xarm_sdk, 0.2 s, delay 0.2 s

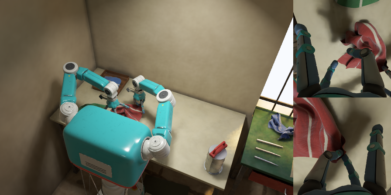R 497 53 57, 0 -1 -100, 70 -71 1, 0, tips 0 -7 124, 85 0 118, 0 5 124, -85 0 117. L 319 152 108, 0 0 -100, 71 70 0, 34, tips 0 24 123, 92 0 112, 0 -24 123, -96 0 109. Base. Camera -684 -557 1460, 64 30 -71, 43 -90 0
right.set_servo_cartesian([497.3, 52.8, 57.0, 179.7, 0.4, 44.6])
right.set_gripper_position(0)
right.move_thumb(0.0, -7.0, 123.5)
right.move_index(85.0, 0.0, 117.5)
right.move_middle(0.0, 5.4, 123.8)
right.move_ring(-85.1, 0.0, 117.4)
left.set_servo_cartesian([318.5, 152.1, 108.5, -179.9, 0.2, 134.8])
left.set_gripper_position(229)
left.move_thumb(0.0, 23.7, 123.1)
left.move_index(92.1, 0.0, 112.1)
left.move_middle(0.0, -23.7, 122.8)
left.move_ring(-96.0, 0.0, 108.6)
base.move(0.0, 0.0, 0.0)

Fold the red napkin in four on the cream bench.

right.set_servo_cartesian([516.2, 42.8, 66.3, 179.4, 0.5, 38.5])
right.move_thumb(0.0, 16.7, 106.9)
right.move_index(85.0, 0.0, 117.7)
right.move_middle(0.0, -26.9, 96.3)
right.move_ring(-85.8, 0.0, 117.3)
left.set_servo_cartesian([318.2, 115.7, 96.4, -179.9, 0.1, 135.3])
left.set_gripper_position(231)
left.move_thumb(0.0, 23.4, 123.0)
left.move_index(96.0, 0.0, 108.2)
left.move_middle(0.0, -23.6, 122.9)
left.move_ring(-96.6, 0.0, 109.0)
